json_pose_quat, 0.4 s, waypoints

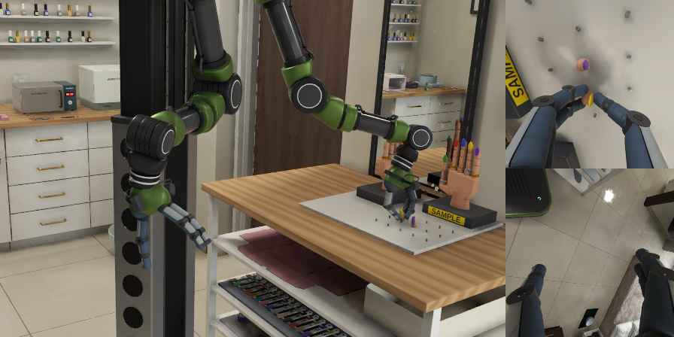R 142 -372 142, 50 0 -87, 87 0 50, 126, tips 0 -75 146, 12 74 147, -12 74 147. L 481 395 36, 15 14 -98, -71 -67 -21, 7, tips 0 13 145, 12 -10 146, -12 -12 146. Base. Camera 708 -1375 637, -36 89 -27, 92 38 4
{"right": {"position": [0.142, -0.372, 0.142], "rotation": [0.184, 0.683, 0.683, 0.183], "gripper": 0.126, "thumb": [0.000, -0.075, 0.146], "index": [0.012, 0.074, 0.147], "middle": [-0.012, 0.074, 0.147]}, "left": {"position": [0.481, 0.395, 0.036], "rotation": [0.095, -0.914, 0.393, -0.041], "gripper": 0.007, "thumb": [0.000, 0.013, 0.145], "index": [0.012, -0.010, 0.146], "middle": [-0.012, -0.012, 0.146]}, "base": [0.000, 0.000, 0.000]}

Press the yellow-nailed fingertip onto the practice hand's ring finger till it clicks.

{"left": {"position": [0.478, 0.396, 0.058], "rotation": [0.119, -0.863, 0.486, -0.070], "gripper": 0.000, "thumb": [0.000, 0.004, 0.142], "index": [0.012, -0.003, 0.143], "middle": [-0.012, -0.006, 0.144]}}
